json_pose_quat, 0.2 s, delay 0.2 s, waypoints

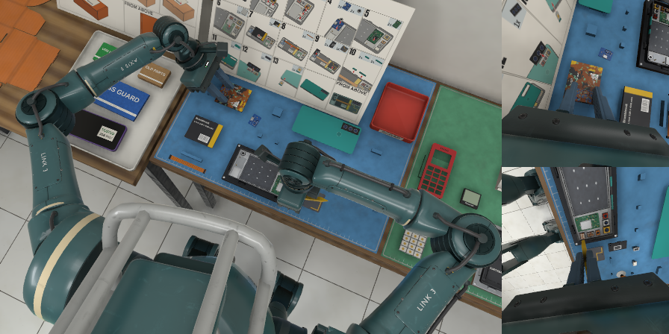R 352 -68 65, 0 -9 -100, 100 0 0, 7. L 534 194 28, 0 -55 -84, -100 -1 1, 29. Base. Camera 128 -62 949, 26 12 -96, 40 -92 -1
{"right": {"position": [0.352, -0.068, 0.065], "rotation": [0.033, 0.706, 0.707, -0.033], "gripper": 0.007}, "left": {"position": [0.534, 0.194, 0.028], "rotation": [0.203, 0.680, -0.675, 0.200], "gripper": 0.029}, "base": [0.000, 0.000, 0.000]}

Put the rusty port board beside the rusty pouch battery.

{"right": {"rotation": [0.029, 0.706, 0.707, -0.030], "gripper": 0.000}, "left": {"position": [0.534, 0.194, 0.029], "rotation": [0.202, 0.683, -0.672, 0.201], "gripper": 0.036}}
